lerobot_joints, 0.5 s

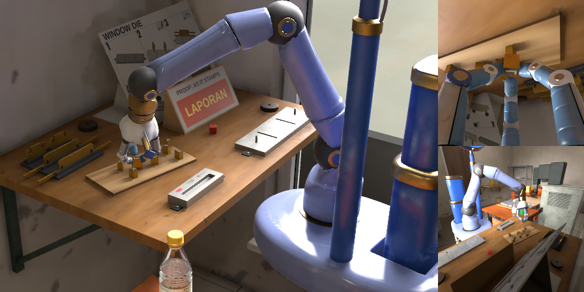R joints -35 20 16 99 -35 62 37, 453 281 83, 37 -21 -91, 82 53 22, 14, tips 0 -17 147, 14 10 147, -9 6 144. Torso joints 366. Base. Camera -690 1370 911, 56 -69 -45, -77 -64 2
{"j1.pos": -34.8, "j2.pos": 20.0, "j3.pos": 16.5, "j4.pos": 99.0, "j5.pos": -34.9, "j6.pos": 61.7, "j7.pos": 36.8, "grip.pos": 10, "thumb_x.pos": 0.0, "thumb_y.pos": -17.4, "thumb_z.pos": 146.7, "index_x.pos": 14.3, "index_y.pos": 9.7, "index_z.pos": 146.6, "middle_x.pos": -9.4, "middle_y.pos": 5.6, "middle_z.pos": 144.1, "t1.pos": 366.5, "forward.pos": 0.0, "left.pos": 0.0, "turn_left.pos": 0.0}

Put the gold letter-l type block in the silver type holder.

{"j1.pos": -19.6, "j2.pos": 6.2, "j3.pos": 24.2, "j4.pos": 117.6, "j5.pos": -21.1, "j6.pos": 35.9, "j7.pos": -20.8, "grip.pos": 0, "thumb_x.pos": 0.0, "thumb_y.pos": -12.2, "thumb_z.pos": 144.7, "index_x.pos": 11.1, "index_y.pos": 2.8, "index_z.pos": 144.5, "middle_x.pos": -8.9, "middle_y.pos": 5.1, "middle_z.pos": 143.8, "t1.pos": 366.5, "forward.pos": 0.0, "left.pos": 0.0, "turn_left.pos": 0.0}
